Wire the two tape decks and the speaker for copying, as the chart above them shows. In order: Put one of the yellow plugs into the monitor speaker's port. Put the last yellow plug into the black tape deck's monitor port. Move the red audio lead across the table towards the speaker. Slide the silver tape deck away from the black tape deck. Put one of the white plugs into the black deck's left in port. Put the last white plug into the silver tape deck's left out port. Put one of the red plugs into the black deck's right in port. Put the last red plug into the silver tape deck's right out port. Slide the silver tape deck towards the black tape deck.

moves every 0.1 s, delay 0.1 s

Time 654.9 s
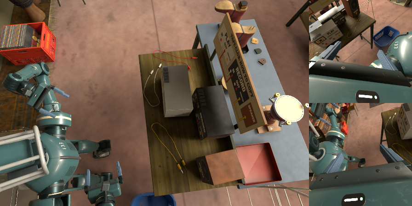C570 R447698246473556578596510527110e437725163 L387705317576556466441537428110e330730383

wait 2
L503500502499500500500
L507500504497499500500
L512500506496499500500
L516501509494498501500e507507504
L521502511493497501500e509509505
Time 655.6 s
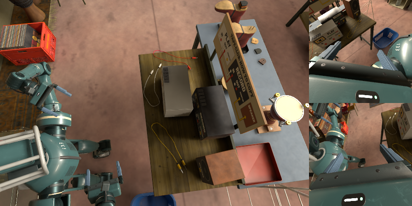C570 R447698246473556578596510527110e437725163 L392705319576554464442533425110e333733384

L525504512492497501500e513511506
L530506513491497502500e514513507
L534508513490497502500e518514507
L538511512490497502500e521517508
L541516510490497503500e525518508
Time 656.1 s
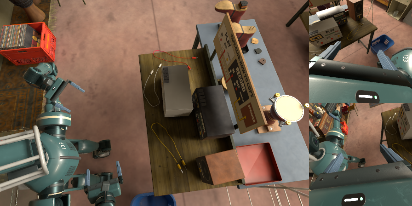C570 R447698246473556578596510527110e437725163 L408709326576550460445517418110e342740388

L543519507490498503500e527517506
L544523502491498504500e527519505
Re500500500 L545527497492499504500e530517503
L545530491494500504500e534516502
L543532485495501504500e535515501
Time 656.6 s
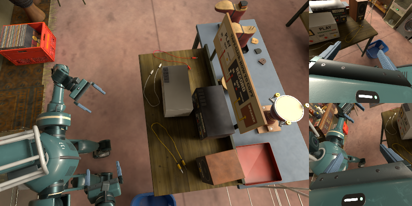C570 R447698246473556578596510527110e437725163 L432722326574550454447501415110e357749390

L541535479496502504500e534513498
L537536473498503504500e535512497
L533537468499504503500e534511495
L528537465500504503500e534509493
L522537463501505502500e531508492
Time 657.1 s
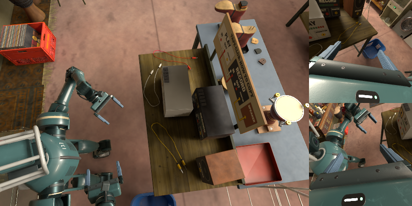C570 R447698246473556578596510527110e437725164 L451741312567553448442493419110e375755388

L517536462502506502500e530506491
L512534461503506501500e529504490
L508532463503507501500e526503490
L504529465503507500500e524503489
L502527469503506500500e521501490
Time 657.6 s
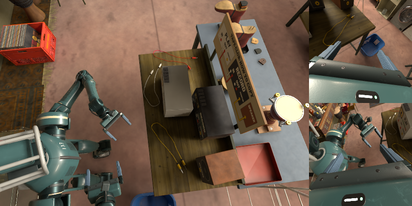C570 R447698246473556578596510527110e437725163 L457759293560557444434496425110e390758383

L499524472503506500500e518499491
L498520476503505500500e515498493
L497516481503504500500e513499493
L497512486502504500500e509500495
L497509491e505501497
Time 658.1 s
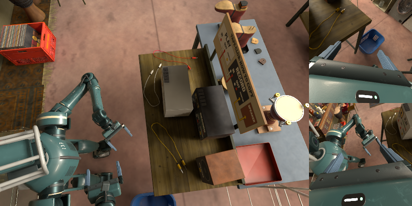C570 R447698246473556578596510527110e437725163 L456769281555560442427500431110e397757379

L499504495
hold
L500500500
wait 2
R500499500 L500499500
R500494500e500494500 L500494500e499493500
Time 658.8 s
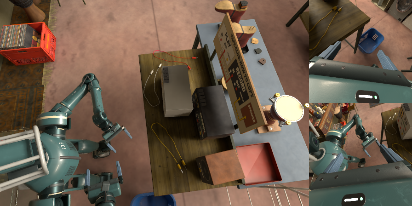C570 R447697246473556578596510527110e437725164 L456770280554560441427500432110e398757378

R500486500e500485500 L500486500e499485500
R500478500e500478500 L500478500e499478500
R500473500e500474501 L500473500e500475500
R500471500e500473503 L500471500e501474500
R500475500e500476501 L500475500e500477500
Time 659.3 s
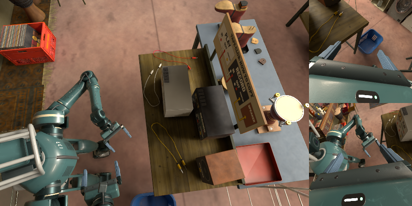C570 R447686246473556578596510527110e437714164 L456758280554560441427500432110e398746378

R500477500e500478500 L500477500e500478500
R500478500e500478499 L500478500e500477500
R500478500e500478499 L500478500e499477500
R500482500e500480497 L500481500e498479501
R500489500e500486497 L500488500e498485501
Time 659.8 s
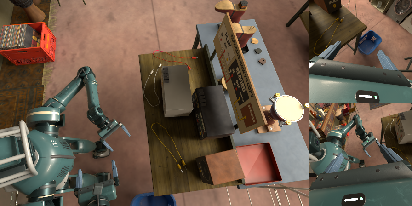C570 R447674246473556578596510527110e437702164 L456746280554560441427500432110e398735378

hold
hold
hold
L500499500
hold
B502500500
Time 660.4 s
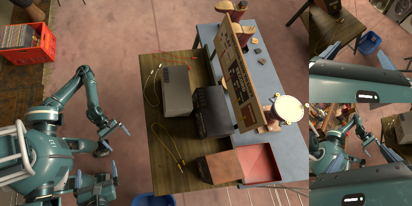C570 R447674246473556578596510527110e437701163 L456746280554560442427500432110e398733378

B510500500
B522500499
B535500499
B546500499
B556500499
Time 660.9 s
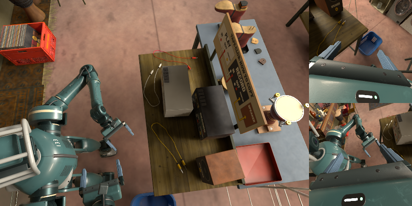C570 R457673248473556579596510526110e450701165 L466745281554560441427500432110e411733380

B562500499
B566501499
R501500500 B567501498
B567500498
B563500498
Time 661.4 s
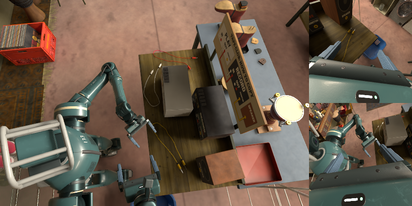C570 R490674252473556579596510526110e483701169 L499746285554560441426500432110e445733384

B558500499
B549500499
B539500499
B527500499
B515500500
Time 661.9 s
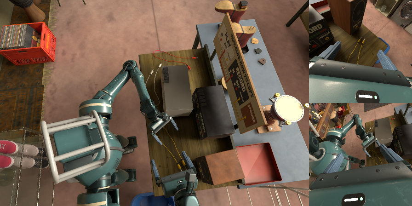C570 R517674255473556579596510526110e507701172 L526746288553560441426499433110e470733387

hold
hold
hold
hold
hold
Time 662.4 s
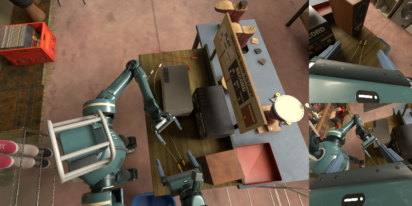C570 R518673255473556579596510526110e508701172 L527745288554560441426500433110e471733387

hold
hold
R504508497500503500500 L503506494500501500500
R509517493500506499500 L507514487500503500500
R516530488500511499500 L512524477501505501500
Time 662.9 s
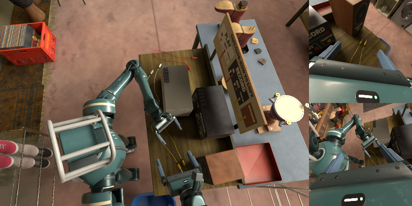C570 R519675254476556579597510523110e507703169 L528747287553560440425500433110e473735386

R521539484500515498500 L515531471501506501460
R524545481499519498500 L514537467501507501460
R524547478499520498500 L513540466501507500460
R523547477499520498500 L509541466501507500460
R523547476499521498500 L505542465500506500460e515522475
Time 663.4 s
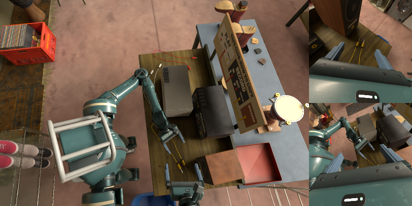C570 R530697245502557582600506493110e496716152 L535765271545562436418500443082e484746373

R522547475499521498500 L505541465500505500460e514521473
R521547474499521498500 L507541465500505500460e513521471
R521547473499521498500 L509540468499505500466e510521472
R521546473499521498500 L510539473499504499500e507520475
R520544474499520498500 L508531482
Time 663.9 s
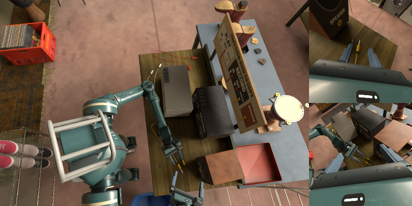C570 R541722232535558574590502456110e478724139 L539787253538562432413499451037e490757359

R518540475499518498500 L505521489499501500500
R513531480500514499500 L502510496500501500500
R508521487500509500500
R504510494499505500500 L500500500
hold
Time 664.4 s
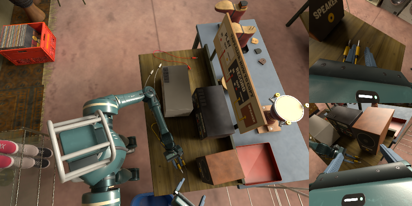C570 R548738222553557563576500435110e469726135 L541795249537562431412500453026e490759356

R500500500500500500500
hold
hold
hold
L503507498499499500500
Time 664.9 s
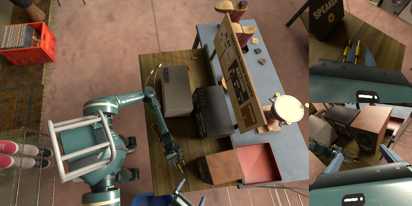C570 R548738222554557562576500435110e469726135 L541795249537562431412500453026e490759356

L506514496
L505517496500499500500
L504515498500499500500
L501514499500499500500
L501512500
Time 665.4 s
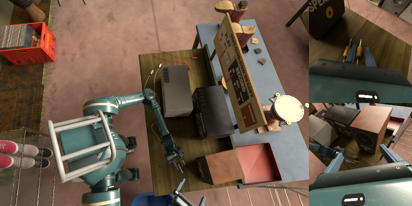C570 R548738222554557562576500435110e469726135 L543802248538562431413500451026e489763353

L500507500
hold
hold
L500504500501500501474
L500502500
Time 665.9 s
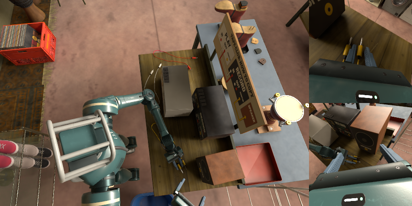C570 R548738222554557562576500435110e469726135 L543803248539561431413500451026e489764353

L500501500
hold
hold
hold
hold
R510499504500502500500 L500493499
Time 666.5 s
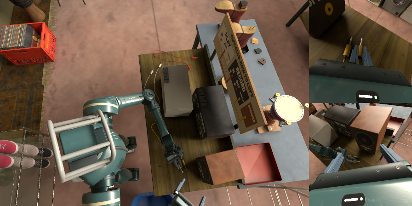C570 R548738222554557562576500435110e469726135 L543803248539561431413500451013e489764353

R520498508500505500460 L500485500500499501500
R534497513499509501460e535500516 L501476500501495501500e505491500
R544496517499511501460e544499523 L502475501502490501500
R551496520498513501460e550499531 L506476498502482502500
R553498520498514502460e548497534 L510483496502475503500
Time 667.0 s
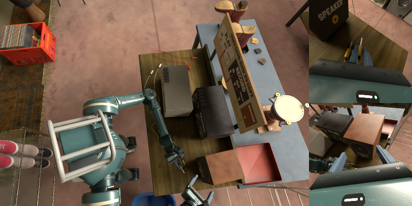C570 R566736228562559552565500424081e488726145 L544792248547564439421499439013e491762351

R554498519498514503460 L513489491502472503500
R555497518498513503460 L515494489501471502500
R555497518498513503460 L516498489500471501500
R554497519498514504467 L515500489500471500500e509499457
R554497519497514504500 L514502491500471499500e517479461
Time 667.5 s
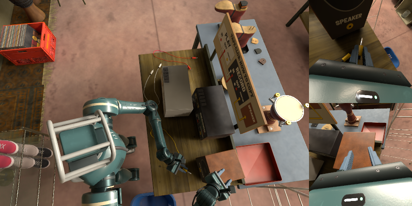C570 R595735238568565535545501411036e509723167 L551790243568567470461499408013e495766330

R553499518497513505500 L514503493500472498500e519469462
R548503516498512505500 L514504496500474498500e514472464
R543507514498511504500 L513505498500476498500e507481464
R535513511498509504500 L512505500500478498500e503485466
R525520508498508504500 L511505501500480498500e502484468
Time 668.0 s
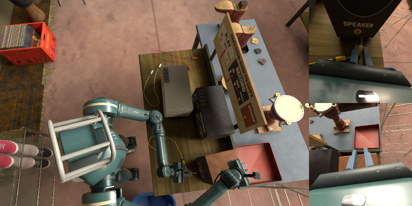C570 R618737246567572518526500403021e520717198 L558791241577563504506500400013e500754311

R515525504499506503500 L509505502500484498500e501485475
R507525501
R501520499500501500500
R497514499 L500500501500500500500
R496508499
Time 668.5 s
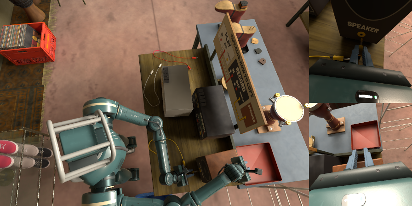C570 R621748247566574514521500402021e521720204 L560792241577562516520499402013e501750305

R497504499 L500500500
hold
hold
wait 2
L503499502501499500500
L506498504e503492500
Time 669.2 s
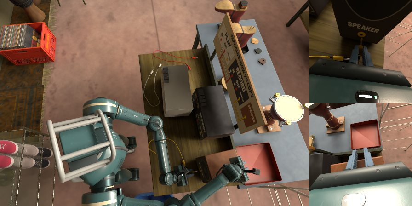C570 R621749247566574514521500402021e521721203 L561792242577562516521500402013e501750305

L507498504500499500500e504490500
L506500503e503491500
L506501501e502493499
L506500501e502493499
hold
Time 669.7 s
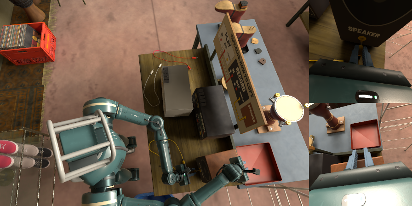C570 R621749247566574514521500402021e521721203 L564792243577561517522500402013e502746305

hold
L500500500
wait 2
R499501499 L503500501
R498502499 L507500501e501493498
R497503499 L509500502501500499500e502490497
R496504499 L510500502e501492499
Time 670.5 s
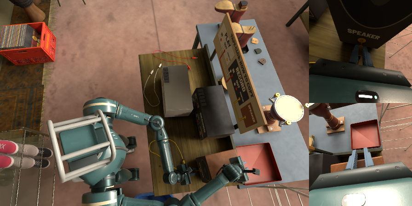C570 R621749247566574514521500402021e521721202 L566792243577562517522500402013e502743304

R495506499 L513500503e501495498
R495507499 L513499503500500499500e500498500
R494509499499500502500 L514499503
R494510499 L518500504500500497500
R493512499 L521500505
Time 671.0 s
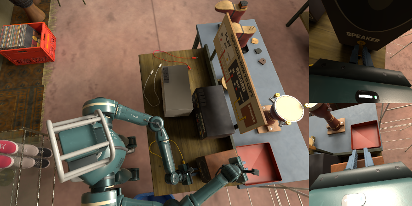C570 R620748247567573514520500402021e521721200 L567792243577562518522501402013e502742303

R493514499 L523499506500501496500e502493500
L523499507500501498500e502491502
L524499507500501500500e502491501
hold
hold
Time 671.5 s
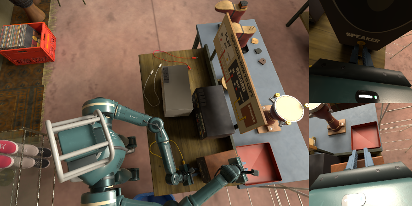C570 R620747246568572514520500402021e520721199 L570792243576563518522501402013e503739302

hold
L514498505500500497500
R495516500 L513498505
R499512501 L506499502500500498500
R504508502 L500500500
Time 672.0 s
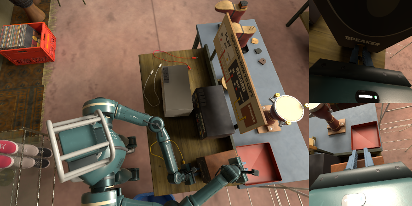C570 R620747246567573514521500402021e521721200 L571792244576563517521500402013e503739302

R503505502 L498500499
hold
L498500499500500500500
hold
hold
R497501500 L502500500
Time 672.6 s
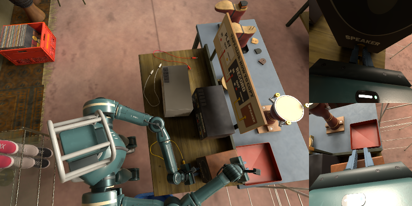C570 R621749247565574513520500402021e521721203 L571792244577562517522500402013e503740302

R495503500 L506499501
R493505500 L509499501
R492508499 L512499502
R492512499 L516499503
R492515500 L519498504
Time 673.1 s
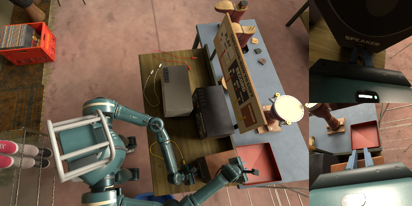C570 R620748246568572514520500402021e520721200 L570792243575563518523501403013e502739301

R492516500 L520498504500501498500
R493517500 L521497504499501498500
L520497504499501498500
L520497505
hold
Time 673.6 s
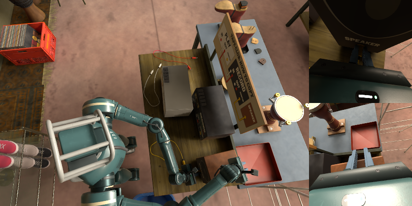C570 R619747246568572514520500402021e520721199 L571792243573565518523501403013e502739300

hold
L519498505501501494500
L519499505501501491500
L519499505501501490500
L519499505501501491500
L519500505501501491500
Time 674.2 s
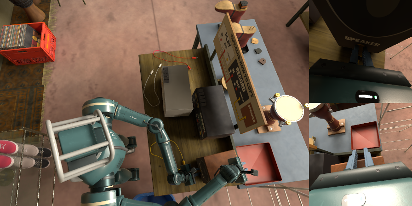C570 R619747246568572514520500402021e520721199 L571792243577561518523500403013e502740300

L519500505501501492500
hold
L519500505501501495500
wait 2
R501514502 L509500502500501497500
R505510503 L501500500500501498500
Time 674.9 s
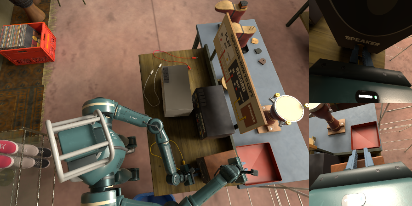C570 R619747246568572514520500402021e520721200 L571792243579558519523500403013e502740300

R504508502 L498500499500501499500
R500504501
hold
hold
hold
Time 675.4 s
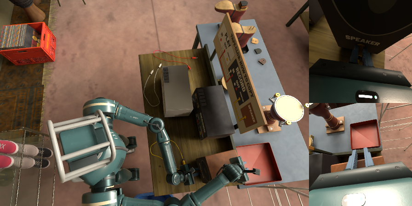C570 R621749247566574513521500402021e521721203 L571792243579559518523500403013e503740301

R500492501 L500500499501501498510
R501483501 L500500499501501498509
R501474501 L500500500
R500472500 L499499500
R493471497500497498500 L497494500
R483472494501494496500 L494487499
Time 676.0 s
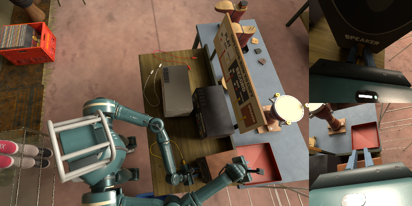C570 R621739247566574514521500402021e520715204 L570792243580557518522500402022e503740301

R470480489501493495500 L491482498500502500500
R461489486501492495500 L489482498500504501500
R455498485501490496500 L489483499500510502500
R450502484502488496500 L488486501500518504504
R447506484503488496500 L487489505501525505500
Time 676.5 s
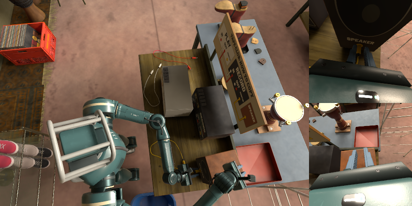C570 R603731241569568525535499406021e513719175 L565783242580559509511500401022e506734311

R447507483502487496500 L486494509501527505500
R447506483502486496500 L485499513501527505500
R446505483503486497500 L486503514501527504500e497489550
R446504482503486497500 L487506515501528502500
R447504480503485498500 L487507515501528501500
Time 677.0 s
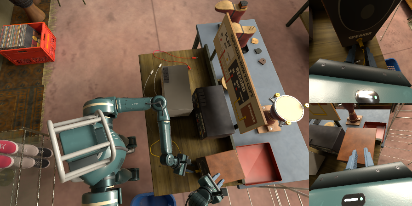C570 R575734232566561543556499417021e494725150 L558781247571565473464501407026e505728336

R450507480502485499500 L487508516501527501500
R452509480502486499500 L488508516500527501500
R460509483502488499500 L490511515499528501500
R472507487502491499500 L492515513499528500500e494474513
R485505493501494500500 L495517509498525500500
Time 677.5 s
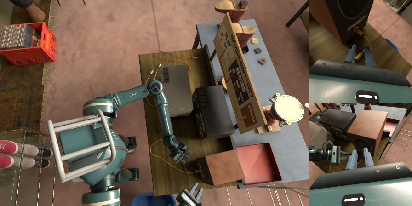C570 R551737223556557560573499432021e471726136 L552786255549566443424501436026e500722353

R494503497 L496517503497521500500
L499515501497518499500e507454455
L500513501497517499500e506467453
R500500500 L498514499497518500500e506493467
L497512498497514500500e505508485
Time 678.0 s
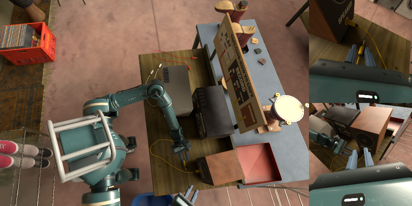C570 R549738221554557562576500435021e470726135 L551793257526562426406501467026e503705335

L497507498499507501500e503508496
Le501503500
L499500499500500500500
hold
hold
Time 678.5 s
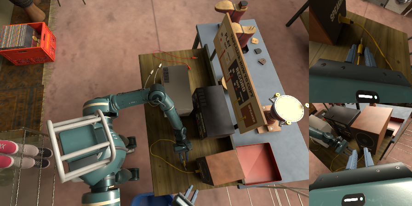C570 R549738222554557562576500435021e470726135 L550796256519560423403500476026e504708335

hold
L500503494
L501506489500499500500e503512498
L501509489
L501510494
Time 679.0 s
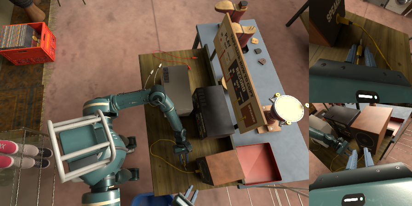C570 R549738222554557562576500435021e470726135 L551798253520560423403500475026e505711334

L500511498
L500511499
hold
L500503500
hold
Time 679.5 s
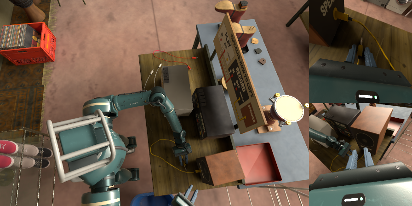C570 R548738222554557562576500435021e470726135 L551801252520560422403500475026e505714334

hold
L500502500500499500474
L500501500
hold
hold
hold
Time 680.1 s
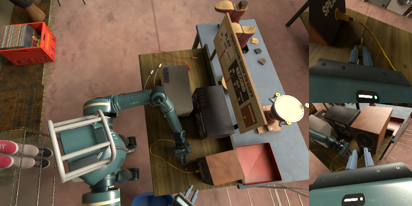C570 R549738222554557562576500435021e470726135 L551801252521560423403501474013e505715335

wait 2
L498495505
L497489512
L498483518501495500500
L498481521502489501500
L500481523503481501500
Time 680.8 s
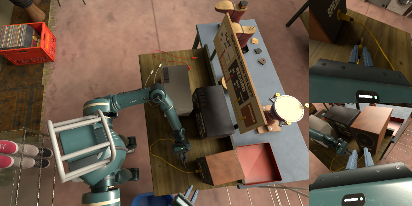C570 R549738222554557562576500435021e470726135 L550797258524561424405500470014e503709342

L501481524504476501500e481524559
L501484528504473502500e479539556
L503485531504472501500e480536543
L505487532503471501500e485529528
Re500500500 L506489533501470500500e488519518
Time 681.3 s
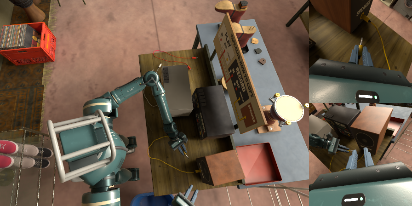C570 R549738222554557562576500435021e469725135 L550788272552566446427501431013e493724366

L508495534500470500500
L512497533500471499500
L515503533500472499500
L517506532499472498500e502512496
L521509529499471497500
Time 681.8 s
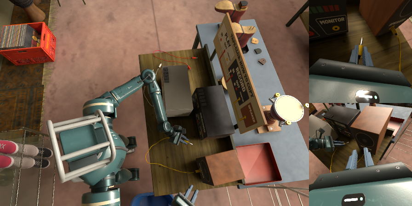C570 R549738222554557562576500435021e470726135 L556786290572566479471501404013e491731369

L523511524499472496500
L522513517500477496500
L517511510500483496500
L510506505500491497500
L503502501500497499500
